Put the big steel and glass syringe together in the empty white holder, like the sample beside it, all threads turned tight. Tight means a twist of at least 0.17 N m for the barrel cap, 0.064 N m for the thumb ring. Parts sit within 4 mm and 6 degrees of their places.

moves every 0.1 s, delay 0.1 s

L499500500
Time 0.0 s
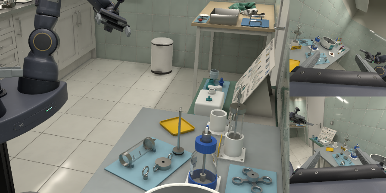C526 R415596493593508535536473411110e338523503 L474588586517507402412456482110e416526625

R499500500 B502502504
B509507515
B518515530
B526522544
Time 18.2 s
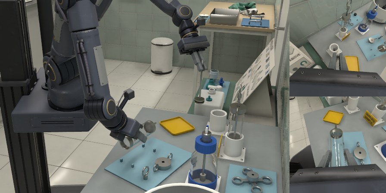C526 R498657505544572553580495440043e458539489 L557623570531573439411500455008e480536634

R517492513491488488500
R518491513490488488500
R518490513490487488500
R518490513490487489500
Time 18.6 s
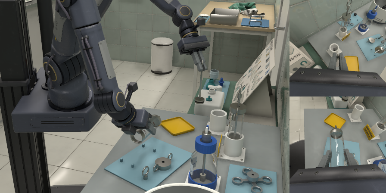C526 R506654510546572552587475456043e457537491 L557623570531573439411500455008e480536634

R518490514490488489500
R518490514490488489500
R517490513490488489500
R517490512490487489500
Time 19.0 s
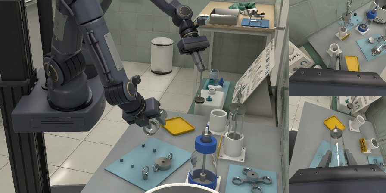C526 R514650515548572549587457478043e456535494 L557623570531573439411500455008e480536634

R517490512490487489500
R518489513490488489500
R517489513490488489500
R517489514489487489500
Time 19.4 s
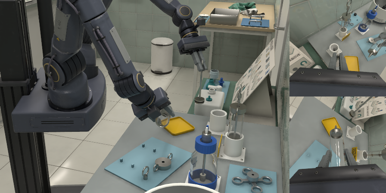C526 R522647520551572548582442501043e456534495 L557623570531573439411500455008e480536634

R517490513489488490500
R518489513489488490500
R517489512490488490500
R517489512490488490500
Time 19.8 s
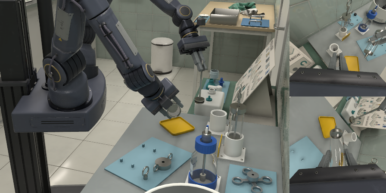C526 R530643525553572545570433526043e457534497 L557623570531573439411500455008e480536634

R517490513489488490500
R517490513488488490500
R517490513489488490500
R517489513489488490500
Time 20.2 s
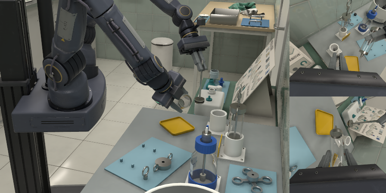C526 R537639530555572543553430548043e459534498 L557623570531573439411500455008e480536634

R517489513489487491500
R517489513488487491500
R518490512488488491500
R517490513488488490500
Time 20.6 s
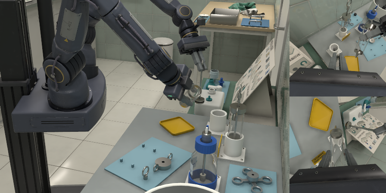C526 R545635535556571541534434568043e461534499 L557623570531573439411500455008e480536634

R518490513488488490500
R517490513488488491500
R518490513488488492500
R518491514488488491500
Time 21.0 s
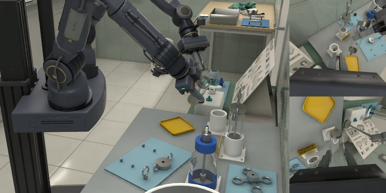C526 R553631540559571539512445582043e465534502 L557623570531573439411500455008e480536634

R517492513488488491500
R517492513488488491500
R518493513487488492500
R518495513487488492500
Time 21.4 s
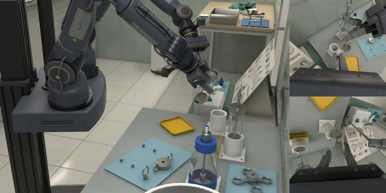C526 R561628546561570537490460591043e470534506 L557623570531573439411500455008e480536634

R518496514487488492500
R518499513488488492500
R516503512488488492500
R513509509488489492500
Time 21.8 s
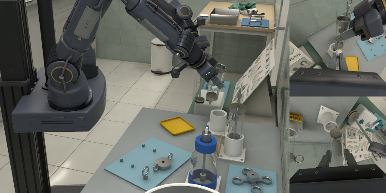C526 R569628551562570535470480593043e476535512 L557623571531573439411500455008e480536634

R509514507489490493500
R505518505492493495500
R502520502496496497500
R499518501499498499500
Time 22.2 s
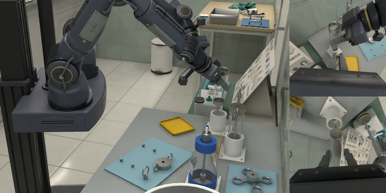C526 R574633554564570533456498590043e483540512 L557623571531573439411500455008e480536634

R499512500
R499506500
hold
R498499501499500500500
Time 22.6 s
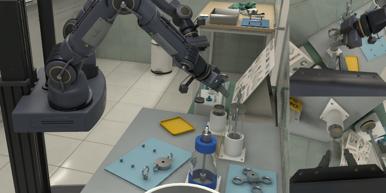C526 R574639554564569533455499589043e487544509 L557623570531573439411500455008e480536634

hold
hold
hold
R499500500
R500502499
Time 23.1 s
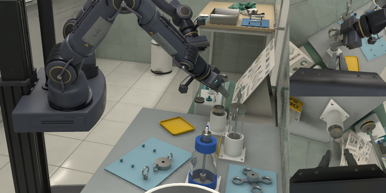C526 R574640554564570533455500589043e487544510 L557623570531573439411500455008e480536634

R500506499
R499510500
R499513500
R499515500
